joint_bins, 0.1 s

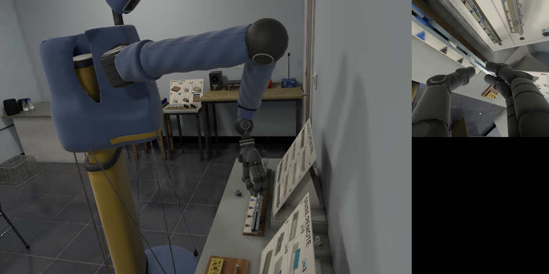R joints 102 39 -137 129 -78 -20 -111, 521 -382 141, 3 -41 -91, 33 -86 40, 20, tips 0 -22 177, 15 20 178, -15 20 178. Torso joints 836. Base. Camera 287 -1400 798, 6 93 -37, 99 -10 -10

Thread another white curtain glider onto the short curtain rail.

129 128 128 128 128 128 128 33 128 128 128 128 128 128 128 128 128 129 128 128 128
